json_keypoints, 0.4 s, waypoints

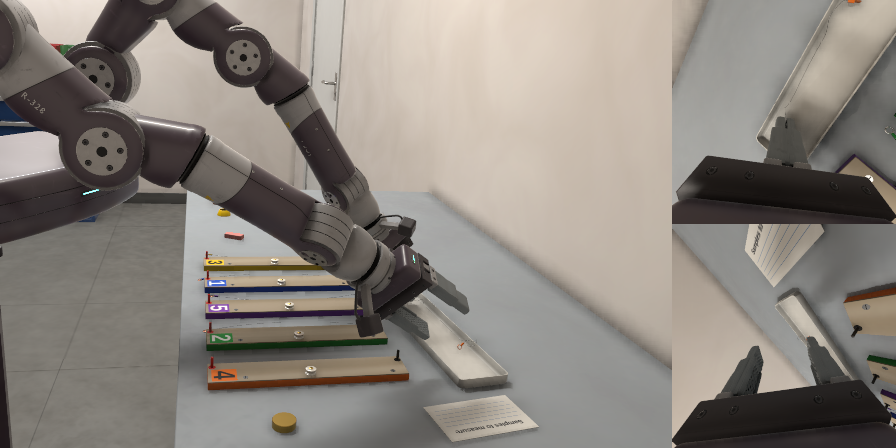R 620 237 916, 59 57 -57, -69 0 -72, 62. L 512 450 848, 51 25 -82, -38 -79 -48, 1. Camera 793 -583 1286, -37 88 -29, 91 40 7
{"right": {"points": [548.2, 168.8, 984.3, 648.0, 236.8, 945.5, 591.2, 236.8, 886.3]}, "left": {"points": [450.9, 419.9, 946.9, 508.2, 441.9, 843.2, 516.4, 458.8, 853.5]}}

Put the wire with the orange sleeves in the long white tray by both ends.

{"right": {"points": [534.6, 145.1, 1020.6, 637.1, 213.3, 984.8, 574.5, 213.3, 919.6]}, "left": {"points": [450.6, 419.6, 947.3, 508.3, 442.3, 844.0, 515.9, 458.0, 853.7]}}
